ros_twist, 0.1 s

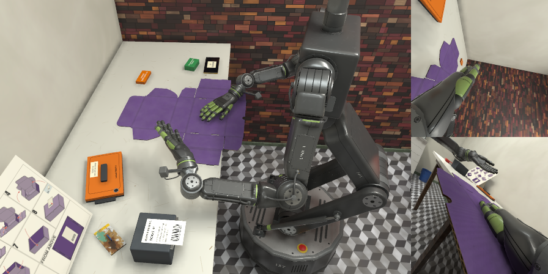R 392 -1 745, 20 43 -88, 40 78 47, 29, tips 55 104 74, 26 144 97, 5 153 102, -17 145 97, -40 123 85. L 419 323 1017, 0 -74 67, -86 34 38, 30, tips 55 -104 75, 27 -143 97, 5 -153 102, -17 -145 98, -40 -123 85. Base. Camera 54 1082 1711, 26 -69 -68, -94 -33 -2

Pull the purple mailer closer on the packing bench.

right_twist: {linear: {x: -0.025, y: -0.006, z: 0.001}, angular: {x: 0.00, y: 0.00, z: 0.00}}
right_gripper: {position: 0.030}
right_thumb: {thumb_x: 0.000, thumb_y: 0.000, thumb_z: 0.000}
right_index: {index_x: 0.000, index_y: 0.000, index_z: 0.000}
right_middle: {middle_x: 0.000, middle_y: 0.000, middle_z: 0.000}
right_ring: {ring_x: 0.000, ring_y: 0.000, ring_z: 0.000}
right_little: {little_x: 0.000, little_y: 0.000, little_z: 0.000}
left_twist: {linear: {x: 0.000, y: 0.000, z: 0.000}, angular: {x: 0.00, y: 0.00, z: 0.00}}
left_gripper: {position: 0.030}
left_thumb: {thumb_x: 0.000, thumb_y: 0.000, thumb_z: 0.000}
left_index: {index_x: 0.000, index_y: 0.000, index_z: 0.000}
left_middle: {middle_x: 0.000, middle_y: 0.000, middle_z: 0.000}
left_ring: {ring_x: 0.000, ring_y: 0.000, ring_z: 0.000}
left_little: {little_x: 0.000, little_y: 0.000, little_z: 0.000}
cmd_vel: {linear: {x: 0.000, y: 0.000}, angular: {z: 0.00}}
